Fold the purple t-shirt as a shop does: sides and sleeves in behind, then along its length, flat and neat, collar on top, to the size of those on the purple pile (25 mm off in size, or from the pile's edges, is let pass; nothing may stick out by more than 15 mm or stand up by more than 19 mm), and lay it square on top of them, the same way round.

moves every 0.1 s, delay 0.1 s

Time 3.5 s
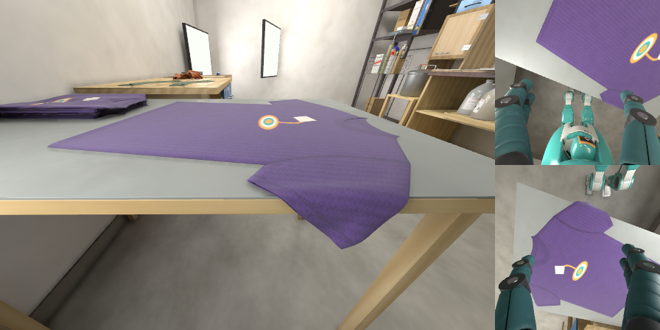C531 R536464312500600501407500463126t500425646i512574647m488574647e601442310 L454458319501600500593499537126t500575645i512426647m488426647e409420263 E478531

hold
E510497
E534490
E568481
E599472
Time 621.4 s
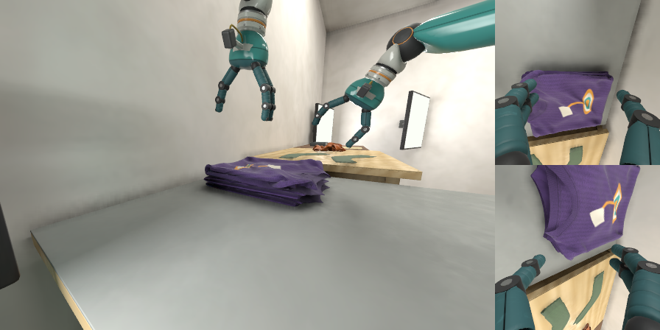C510 R565497376456580540429441539099t500442646i512558647m488557647e622460286 L496484351487598516416480550120t500569646i512432647m488432647e457440284 E486510

R516518498504500503500t500500499i500499499m500499499
R516520499504500504500t500503500i500499500m500498500
R516521500504500504500t500507501i500495501m500494501
R515521501504500504500t500501500i500498500m500498500
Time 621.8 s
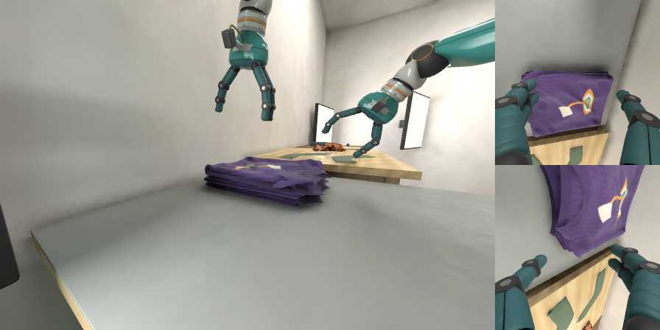C510 R573505376451575545433435534094t500445646i512556647m488555647e626459279 L496484351487598516416480550120t500569646i512432647m488432647e457440284 E486510

R514522501504500504500t500506500i500493500m500494500
R513521502503501503500t500498500i500499500m500499500
R511518502503501503500t500507500i500494500m500494500
R507515501t500499500i500499500m500499500
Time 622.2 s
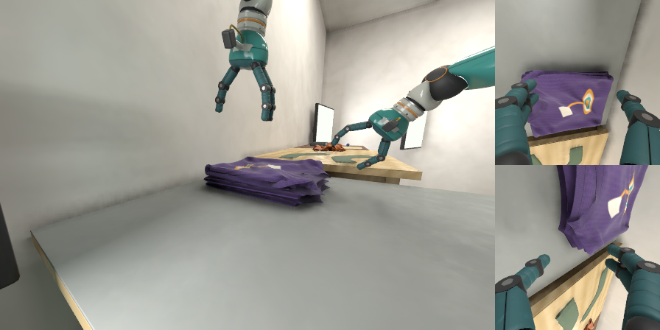C510 R578514377447569549436430531086t500449646i512552647m488550647e628460277 L496484351487598516416480550120t500569646i512432647m488432647e457440284 E486510

R505512501502500501500t500498500i500501500m500501500
R504508501501500501500t500497500i500501500
R503505501
hold
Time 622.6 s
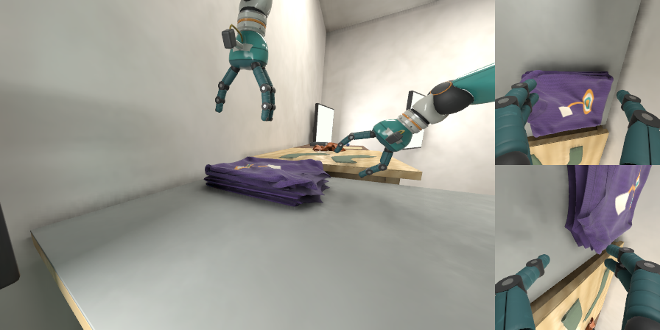C510 R580518377446567551438428530085t500448646i512551647m488550647e628462277 L496484351487598516416480550120t500569646i512432647m488432647e457440284 E486510

hold
hold
R499499500t500503500m500499500
R499498500t500511499i500493500m500493500
R498495501t500505500i500496500m500496500
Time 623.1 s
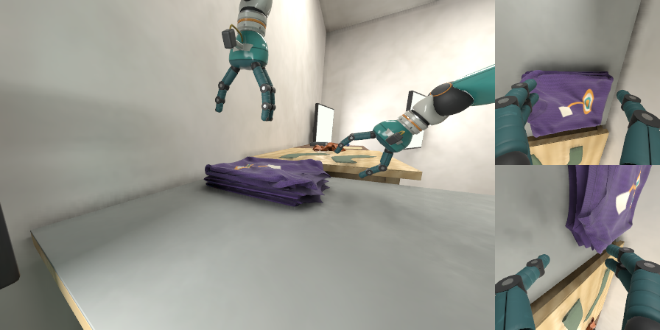C510 R580518377446567551438428530081t500452646i512550647m488549647e628462277 L496484351487598516416480550120t500569646i512432647m488432647e457440284 E486510

R498492502i500496500m500496500
R496490503500500499500t500499500i500496500m500496500
R495488504500500498500t500504500
R493486505499500498500t500501500i500496500m500496500
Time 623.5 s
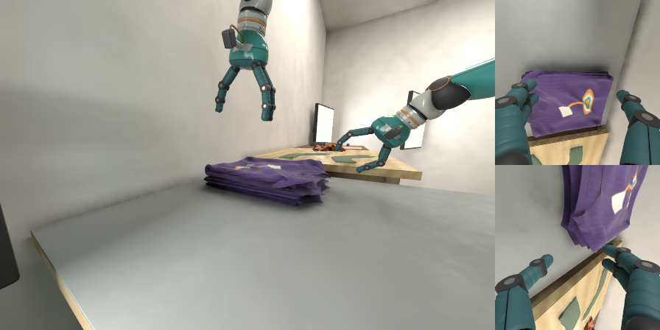C510 R579514379447568551437429530072t500455646i512544647m488544647e628461278 L496484351487598516416480550120t500569646i512432647m488432647e457440284 E486510

R493484506499501498500t500506500i500496500m500496500
R492485507499501498500i500495500m500495500
R491487508499500498500i500495500m500495500
R490492508499500497500t500505500i500495500m500495500
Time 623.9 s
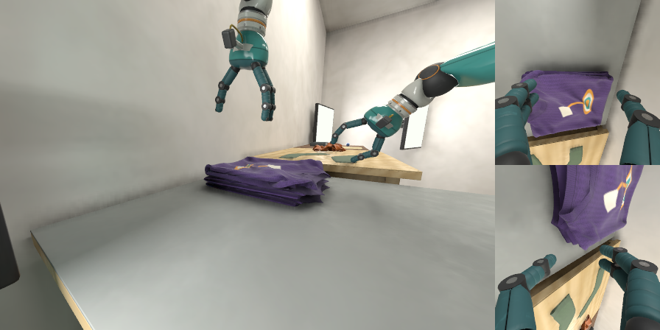C510 R576509381449570550435431531063t500460646i512540647m488540647e626461280 L496484351487598516416480550120t500569646i512432647m488432647e457440284 E486510

R489496509t500505500i500495500m500495500
R488498510500501497500t500505500i500495500m500495500
R486499511499501497500t500505500i500495500m500494500e491503514
R485500512499501497500t500505500i500494500m500494500
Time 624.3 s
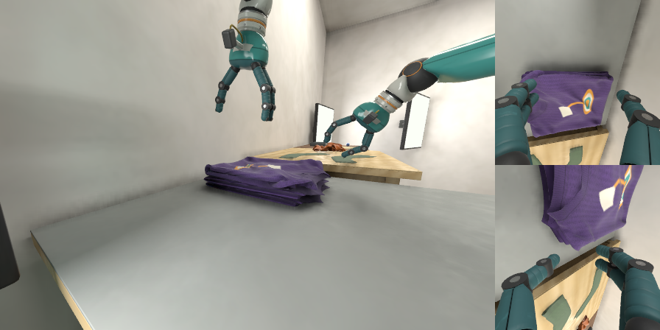C510 R571507385453573550433434533053t500465646i512535647m488534647e624464284 L496485351487598516416480550120t500569646i512432647m488432647e457440284 E486510

R485500513500501497500t500506500i500494500m500494500
R484503513499500496500t500506500i500494500m500494500
R484501514499500496500t500506500i500494500m500494500
R483501514499501497500t500506500i500494500m500494500
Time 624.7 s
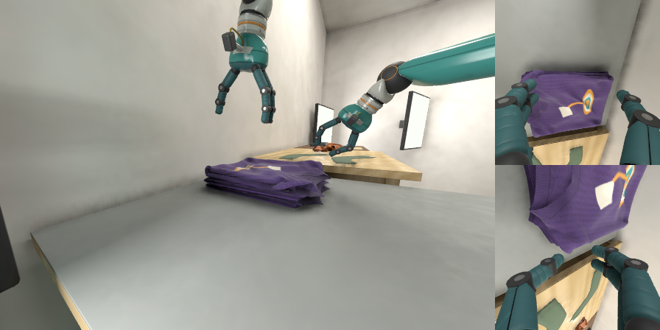C510 R565508390456576549430438534039t500472646i512528647m488527647e618467291 L496486351487598516416480550120t500569646i512432647m488432647e457441284 E486510

R484501513500501497500t500508498i500493498m500493498
R485502513500501497500t500519493i500485495m500485495
R486503512499501497500t500505500i500495500m500495500
R487502511499501497500i500498501m500498501
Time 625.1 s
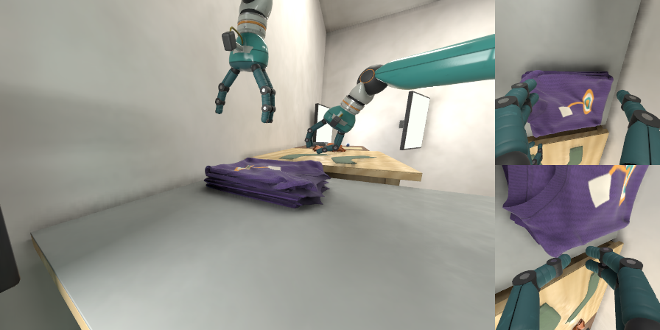C510 R558509396460578549427441536015t500485642i512517644m488516644e611469298 L496485351487598516416480550120t500569646i512432647m488432647e457441284 E486510

R488502510500501496500t500497502
R491504508500500497500t500512496i500491497m500491497
R493507506499500498500t500504500i500496500m500496500
R495510505499501498500i500497501m500497501
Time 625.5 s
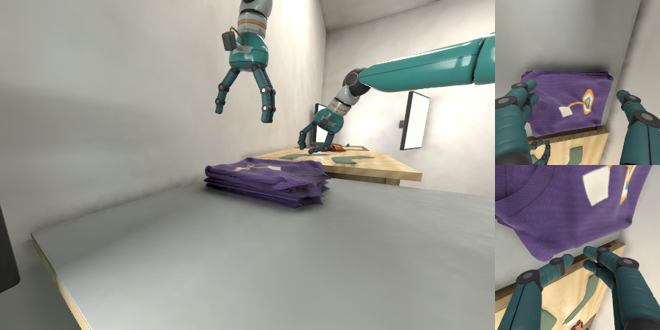C510 R553511400465580548425445537006t500490643i512513645m488512645e604471304 L496485351487598516416480550120t500569646i512432647m488432647e457441284 E486510

R495511503499501498500t500499503i500499502m500499502
R497510502i500497501m500497501
R498508502499500499500t500503499i500497499m500497499
R499506501t500511495i500490496m500490496
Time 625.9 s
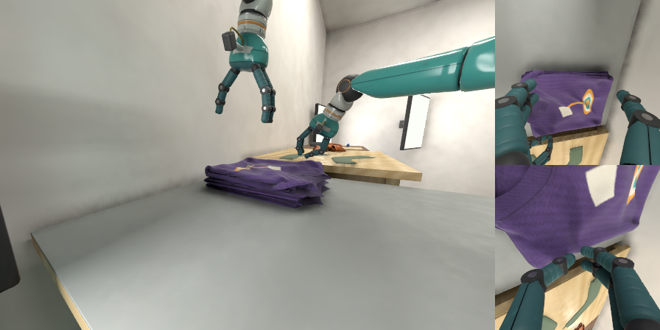C510 R552515401467582547424447538005t500489645i512511647m488511647e602473306 L496485351487598516416480550120t500569646i512432647m488432647e457441284 E486510

R499504501t500500501i500499500m500499500
R500503500t500497502
R500503500i500503502
R501503500m500502501
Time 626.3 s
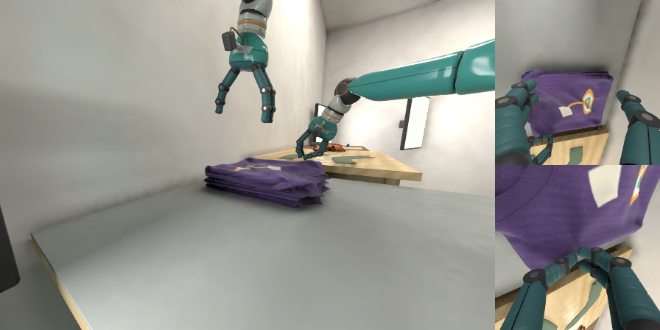C510 R551517401467582547424447538002t500490645i512509646m488509646e601473306 L496485351487598516416480550120t500569646i512432647m488432647e457441284 E486510

R501505500
R500506500
R500506500
R500505500
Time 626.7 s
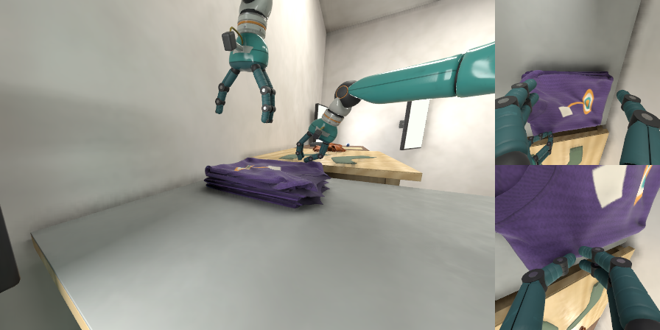C510 R552519401467582547424448538004t500489646i512510647m488510647e601474306 L496485351487598516416480550120t500569646i512432647m488432647e457441284 E486510

R500505500
R500506500
R500506500
R500504500
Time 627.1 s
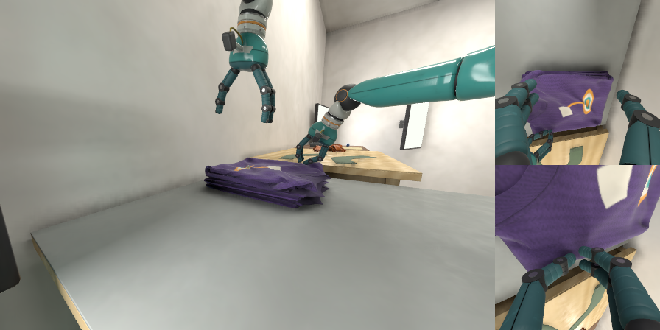C510 R552521402467582547424447538004t500489646i512510647m488510647e601475306 L496485351487598516416480550120t500569646i512432647m488432647e457441284 E486510

R500503500
hold
hold
hold
R500500500501500501500
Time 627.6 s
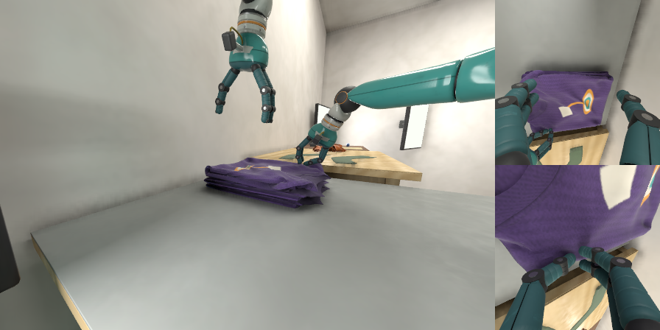C510 R552522402467582547424448538004t500489646i512510647m488510647e601476306 L496485351487598516416480550120t500569646i512432647m488432647e457441284 E486510

R500500500501500502500
R501501499502499503500e507498496
R501501499503499504500t500500499
R501501499503500504500
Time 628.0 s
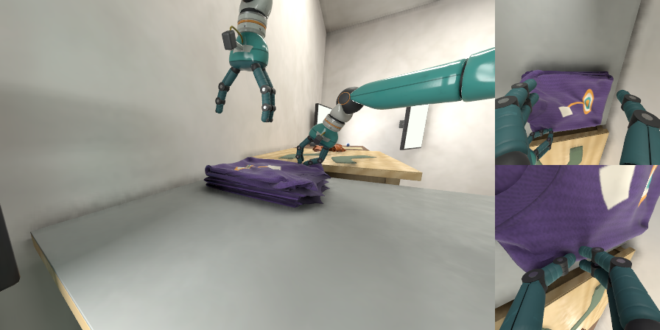C510 R552522401463579549426443536004t500489646i512510647m488510647e604475305 L496485351487598516416481550120t500569646i512432647m488432647e457440285 E486510

R501500500503500505500
R501502500503499505500
R501502499503499505500t500500501
hold
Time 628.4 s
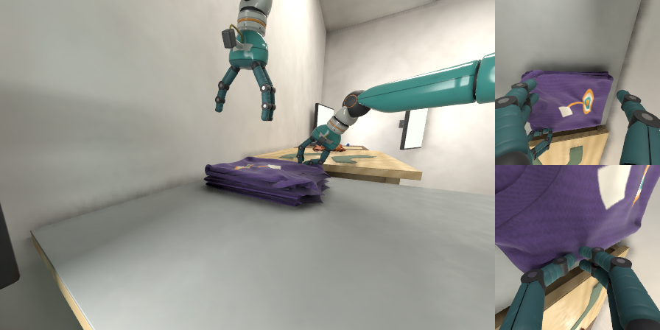C510 R552522401458575552429438533004t500489645i512510647m488510647e606476303 L496484351487598516416480550120t500569646i512432647m488432647e457440284 E486510

R500502500501500502500
Rt500499501
R500501500
Rt500499500
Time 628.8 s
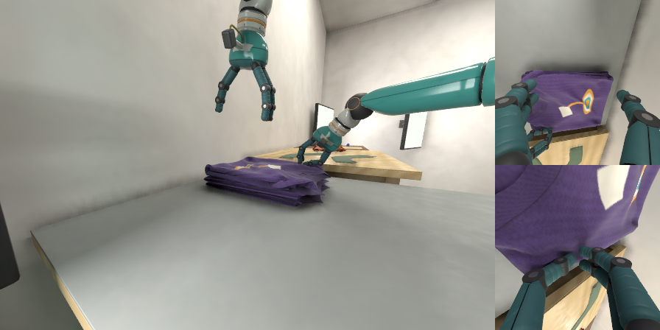C510 R552522401456573553431435532004t500489646i512510647m488510647e607477302 L496484351487598516416480550120t500569646i512432647m488432647e457440284 E486510

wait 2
R500499500
R500497500
R500494500
R500491500
R500488500
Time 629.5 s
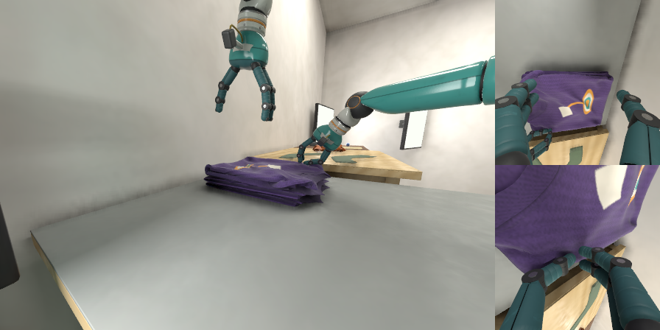C510 R552520401456573553431435532004t500489646i512510647m488510647e607476302 L496484351487598516416480550120t500569646i512432647m488432647e457440284 E486510

R500486500499500499500
R500484500
R501484498499500499500t500497500i500503500m500503500
R502484496
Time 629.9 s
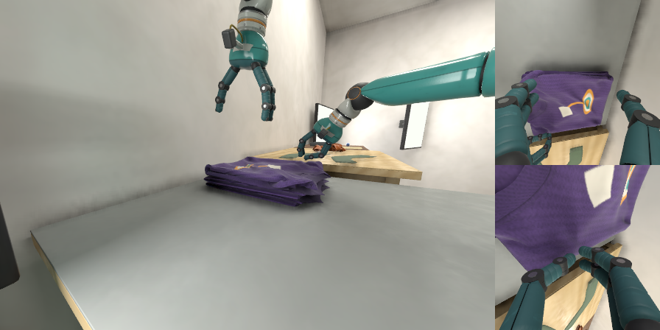C510 R552515401457574552430436533004t500489646i512510647m488510647e607474302 L496484351487598516416480550120t500569646i512432647m488432647e457440284 E486510

R503484494498499500500t500497500i500504500m500504500
R504486493497499500500t500496500i500504500m500505500
R505487493i500504500
R504489492498500500500t500495500i500505500m500505500
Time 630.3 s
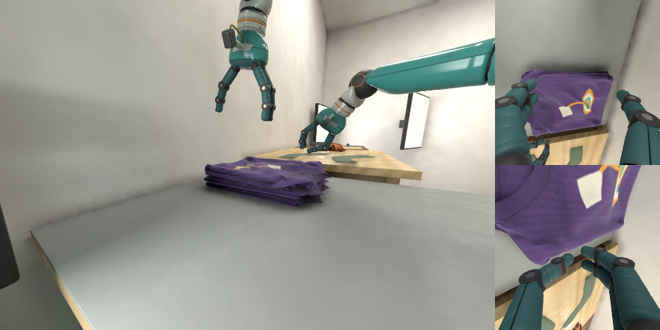C510 R553509399457575550430437534012t500485646i512514646m488513647e608471301 L496484351487598516416480550120t500569646i512432647m488432647e457440284 E486510

R505489490497499500500
R505490489496499500500t500495500i500506500m500506500
R506492488496499499500i500504500m500504500
R506492488497499500500t500494500i500506500m500506500
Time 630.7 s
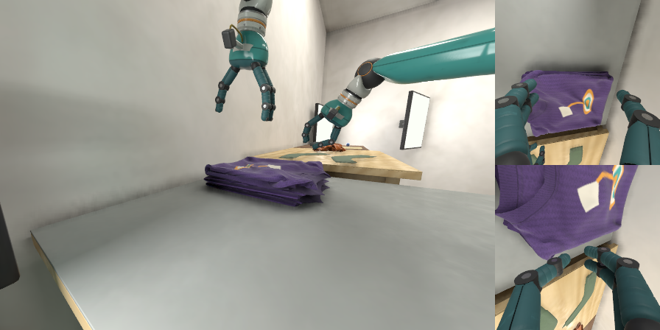C510 R556503394457578546429439536024t500479646i512520647m488520647e611467299 L496484351487598516416480550120t500569646i512432647m488432647e457440284 E486510

R505493488497499500500t500496500i500503500m500503500
R505496489t500494500i500506500m500506500
R504497491498500500500t500497500i500504500m500504500
R503498493t500494500i500507500m500507500
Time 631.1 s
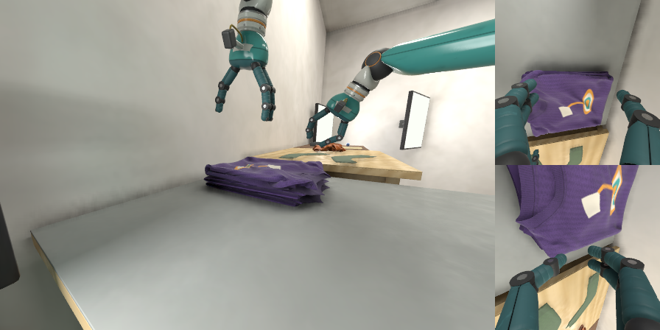C510 R558501389457579543429441537033t500474646i512524647m488524647e613466297 L496484351487598516416480550120t500569646i512432647m488432647e457440284 E486510

R502499496499500500500
hold
Ri500501500
hold
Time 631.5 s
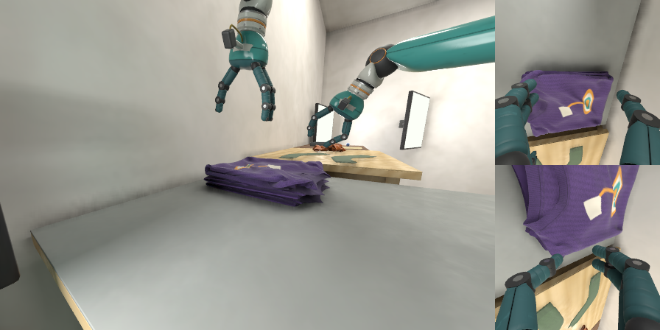C510 R559501387457580542429441538045t500469646i512531647m488531647e614465296 L496484351487598516416480550120t500569646i512432647m488432647e457440284 E486510

hold
R501500500500499499500
R502500501500498499500
R503500502501496498500
R505500503502495497500
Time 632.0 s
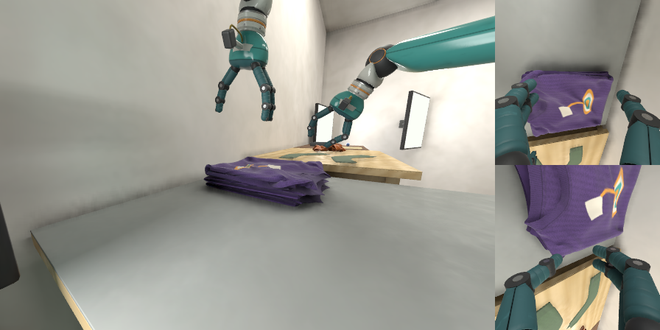C510 R559501388457580541427442536045t500469646i512530647m488531647e614465296 L496484351487598516416480550120t500569646i512432647m488432647e457440284 E486510

R507499504502493495500
R509500505502491494500
R510500506503489493500
R511500507504487492500e493499506
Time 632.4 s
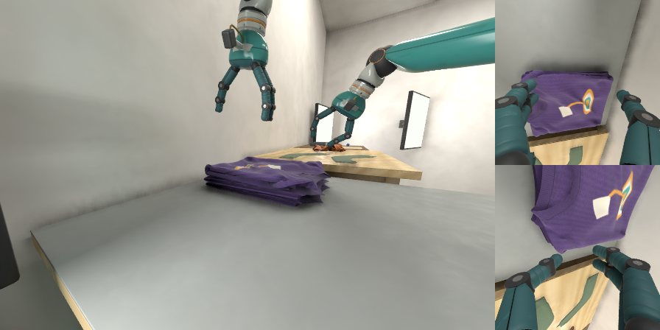C510 R563501390458582538418448524045t500469646i512530647m488531647e612466298 L496484351487598516416480550120t500569646i512432647m488432647e457440284 E486510

R512500507504486491500e492497507
R512501507503486491500
R511502507503487491500
R511499508504487492500
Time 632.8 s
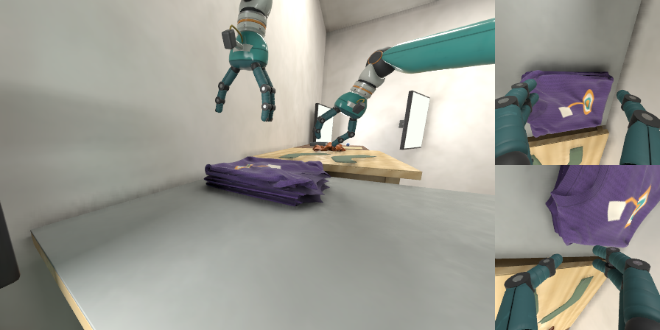C510 R568501393462586534409458503045t500469646i512530647m488531647e608465301 L496484351487598516416480550120t500569646i512432647m488432647e457440284 E486510

R511501507504486491500
R511501508504487491500
R511502508506487493500
R511503507508487494500
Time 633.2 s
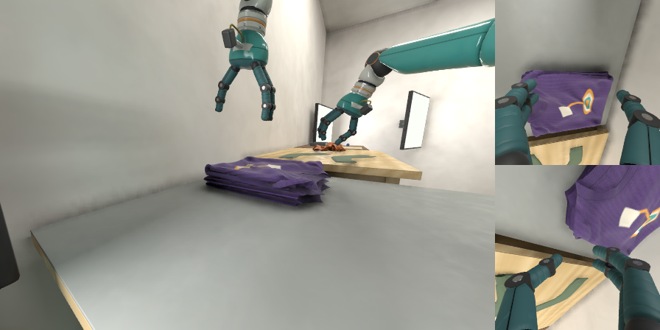C510 R573501396465588533407470482045t500469646i512530647m488531647e604465304 L496484351487598516416480550120t500569646i512432647m488432647e458440284 E486510

R511503507509487495500
R511504507509487495500
R510506508509487495500
R509506508508488495500
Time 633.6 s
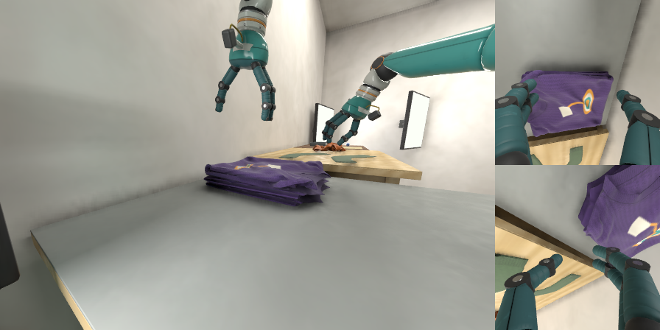C510 R578503399465586538410480460045t500469646i512530647m488531647e605467304 L496484351487598516416480550120t500569646i512432647m488432647e457440284 E486510

R510507508508487495500
R510507508509487495500
R509507507508489496500
R507506506507491496500
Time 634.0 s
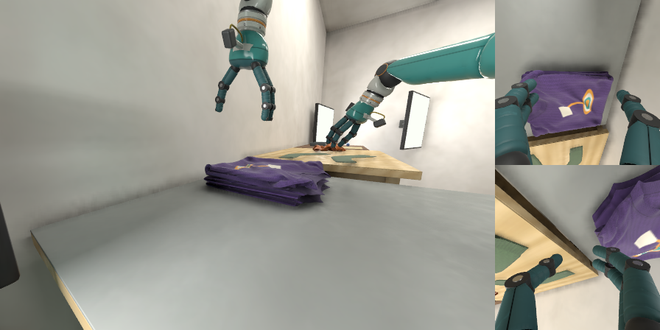C510 R581506402463583541418492443045t500469646i512530647m488531647e604469305 L496484351487598516416480550120t500569646i512432647m488432647e457440284 E486510

R506505505505492497500
R504504504504494497500
R503503503503496498500
R502502501502498499500
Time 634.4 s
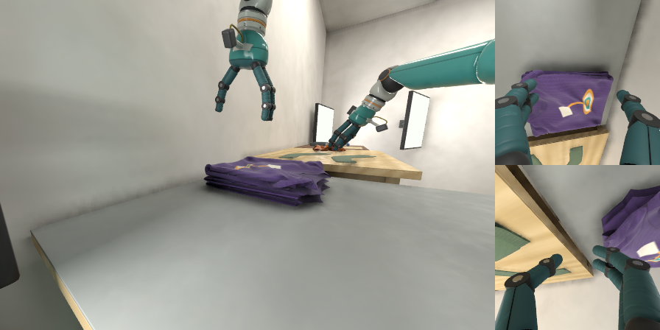C510 R583508404463582543423499436045t500469646i512530647m488531647e603470305 L496484351487598516416480550120t500569646i512432647m488432647e457440284 E486510

R501500500501499500500
hold
R500500500
hold
Rt500498500i500502500m500502500 Lt500497500i500503500m500503500
Lt500493501i500504501m500505501
R500499499t500497500i500503500m500503500 L500501500t500497500i500502500m500503500
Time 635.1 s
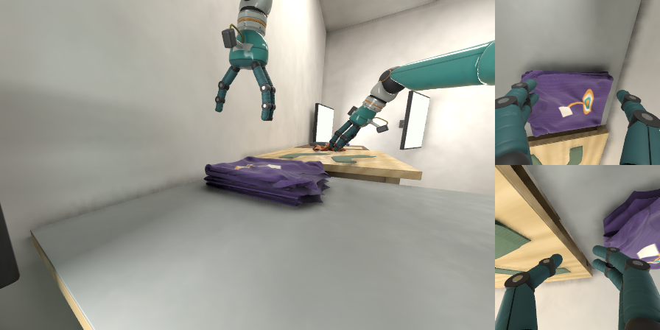C510 R584508404462582544424500435047t500468646i512531647m488531647e604471305 L496484351487598516416480550117t500568646i512433647m488434647e457440284 E486510

R500498498499501500500 L501503499t500498500i500501500
R501497497498502500500t500496500i500504500m500503500 L501504499500500501500t500492501i500507501m500507501
R501496496498503500500m500503500 L501505499501500501500t500500499i500502499m500502499
R501495495498503500500t500496500i500504500m500504500 L501506498501500502500t500498499i500503499m500504499
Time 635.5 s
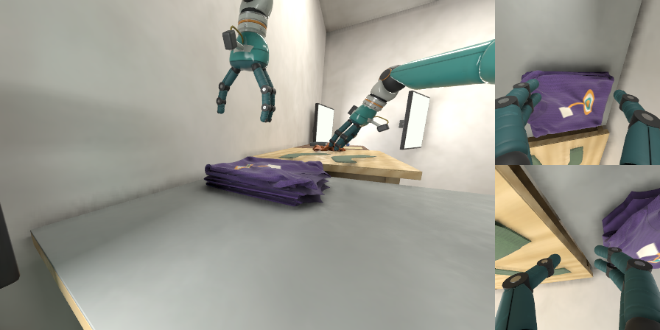C510 R584507404463582543423499436052t500465646i512533647m488534647e604470305 L496485351486598516416480550110t500563646i512436647m488437647e457440285 E486510

R502494494498504501500 L501508497501499502500t500500499i500502499m500503499
R502493493497505501500t500496500i500504500m500504500 L502509497501500502500t500498500i500504500m500505500
R502493492497506501500 L502510497501500503500t500497500i500505500m500505500
R502492491497506500500t500496500i500504500m500504500e508490494 L502511497502500503500t500496500i500505500m500506500
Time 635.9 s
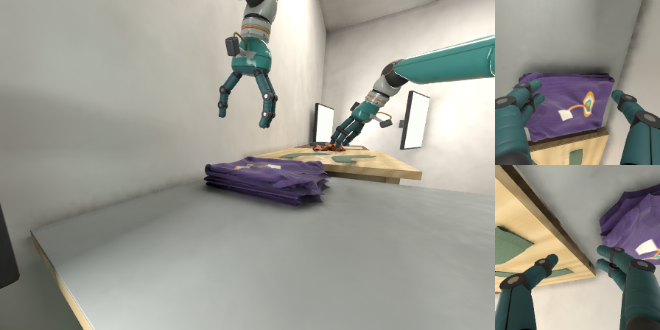C510 R585505401465584542420496441059t500461646i512537647m488537647e607469303 L496489350484597518416477550103t500561646i512440647m488442646e456441285 E486510

R503491489496506501500 L502512497502500503500i500505500m500505500
R503490488496507501500t500497500i500504500m500504500 L502512497502500503500t500493500i500505500m500506500
R503491488495507501500 L503513496502500504500t500492500i500505500
R504491489495507501500t500496500i500504500m500504500 L503513496502500504500t500494500i500505500m500505500
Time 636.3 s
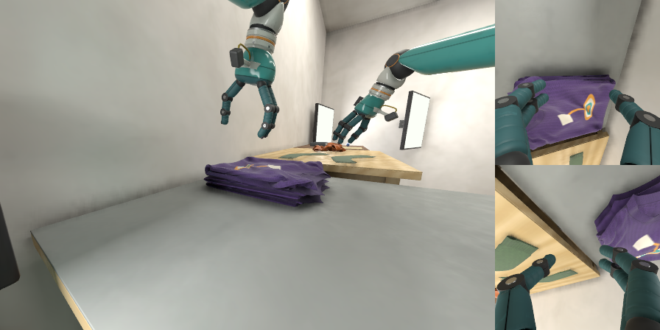C510 R586501397468585541414493449067t500458646i512541647m488541647e610465299 L497494349479596520418471549092t500557646i512446647m488448646e456442285 E486510

R504491488496507501500t500497500 L503513496501500503500t500493500i500505500m500504500
R504492488496507501500t500496500i500504500m500504500 L503512496501499503500t500496500i500505500m500505500
R504492487495507501500 L502512497502499504500t500494500i500505500m500505500
R504492487495507501500t500496500i500504500m500504500 L502512497502500504500i500505500m500505500
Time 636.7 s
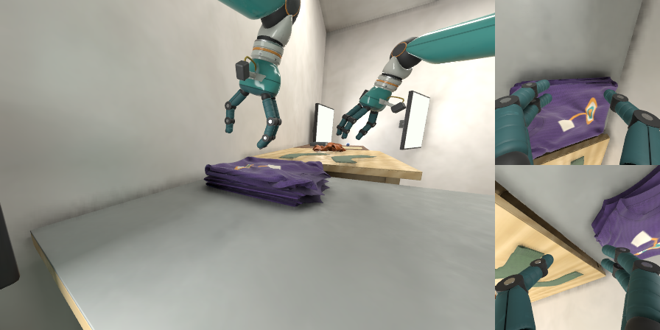C510 R587498391471588539410489459074t500454646i512545647m488545647e613463296 L498499347474594522419466548078t500548646i512452647m488454646e457443286 E486510

R504492487496507501500 L502512496502500503500t500499500i500505500m500505500
R504492487496507501500t500496500i500504500m500504500 L502511496502500503500t500496500i500505500m500505500
R504493487496507500500 L502511496502500503500t500498500i500505500m500505500
R505494487496507500500t500497500i500503500m500503500 L503510496502500503500t500494500i500505500m500505500
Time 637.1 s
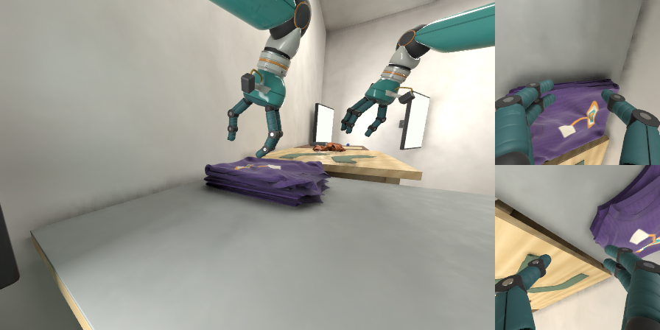C510 R589494386474590536406485470081t500450646i512548647m488548647e616460293 L499504346469592525421460546070t500545646i512457647m488459646e458445286 E486510

R505494487497507501500 L503510496502500503500i500505500m500505500
R505494486497506501500t500497500i500503500m500503500 L502509496502500503500t500492500i500505500m500505500
R505494485496506501500t500497500i500503500m500503500 L502509496502500504500t500495500i500505500m500505500
R505494486496507501500t500497500i500503500m500503500 L502510496502500504500t500495500i500505500m500505500
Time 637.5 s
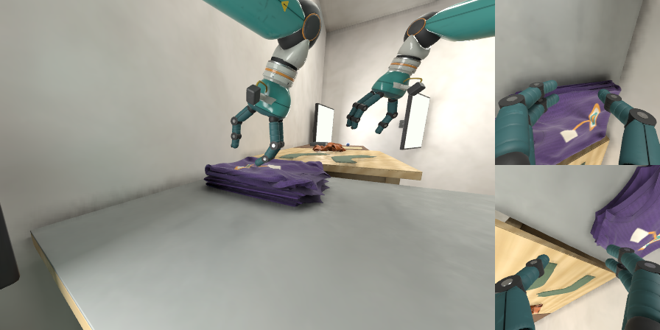C510 R592491379477591534403483481088t500447646i512552647m488552647e620457288 L500509344464589528423455545056t500538646i512463647m488466646e461446286 E486510

R505494486496507501500t500497500i500503500m500503500 L502510497502500503500t500495500i500505500m500505500
R506494486496507501500t500497500i500503500m500503500 L502510498502500503500t500495500i500505500m500505500
R506494485496507501500t500497500i500503500m500503500 L502510497502500503500t500495500i500505500m500505500
R506494486497507501500t500497500i500503500m500503500 L502511497502500503500t500494500i500505500m500505500
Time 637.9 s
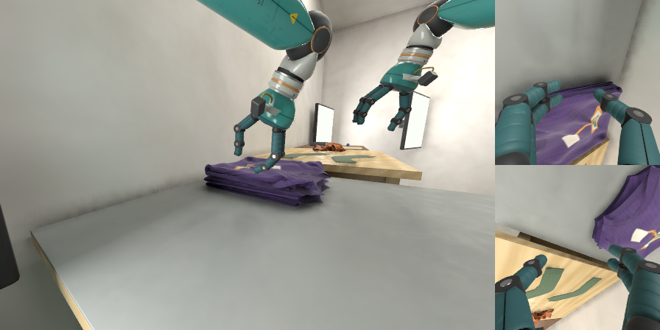C510 R594489373480593531402481493095t500443646i512555647m488555647e622455284 L501513343459586531425449543045t500532646i512469647m488471646e463448286 E486510

R505494486497507501500t500497500i500504500m500504500 L502512498502500503500t500494500i500505500m500505500
R506495486496507501500t500497500 L502512499501500503500t500494500i500505500m500505500
R506496487496506501500t500497500i500503500m500503500 L502512500t500494500i500505500m500505500
R506496488496505500500t500496500i500503500m500503500 L502512500501500501500t500494500i500505500m500505500
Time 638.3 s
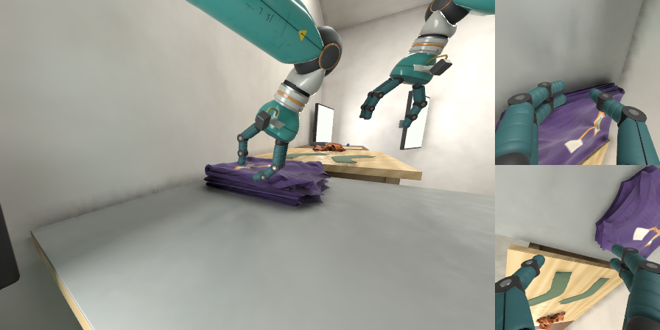C510 R597486367481594528402479504102t500440646i512559647m488559647e624453280 L501518342456584532428445542032t500525646i512475647m488477646e466451286 E486510

R505496489497505500500i500503500m500503500 L501511501t500495500i500505500m500505500
R504497490498505500500t500497500i500504500m500504500 L501510501t500494500i500505500m500505500
R504498491498504500500t500497500 L501509501i500505500m500505500
R504498492498503501500t500497500i500504500m500504500 L501508500t500494500i500505500m500505500
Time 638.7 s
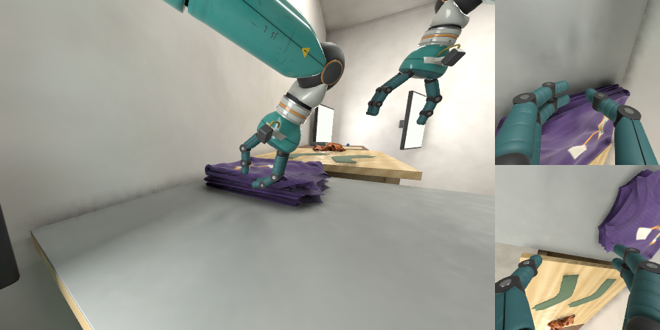C510 R599485362483595526403480512110t500436646i512563647m488563647e625451277 L502523343455583533428444542020t500518646i512480647m488482646e467454286 E486510

R503498494498503501500t500497500 L501507500i500505500m500505500
R502499496t500497500i500504500m500504500 L501505501t500495500i500505500m500505500
R501499498499501500500t500497500 L500503501i500505500m500504500
R501499498 L500502500t500497499i500502500m500502500
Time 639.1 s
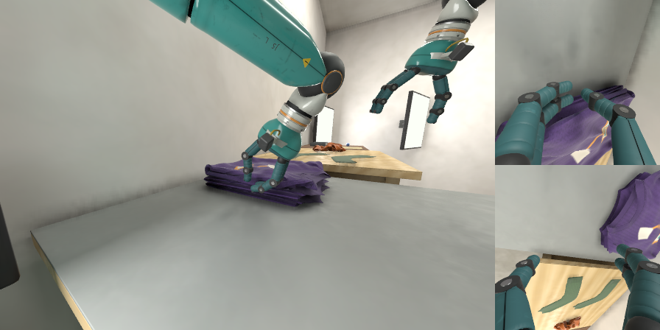C510 R600484360483595525403479516117t500433646i512566647m488566647e626450276 L502525343455583533428445542010t500513646i512485647m488487647e468455286 E486510

Lt500492497i500506498m500506498
L500500500500500501500t500499500i500503500m500501500
L500500500i500502500
Lt500504501
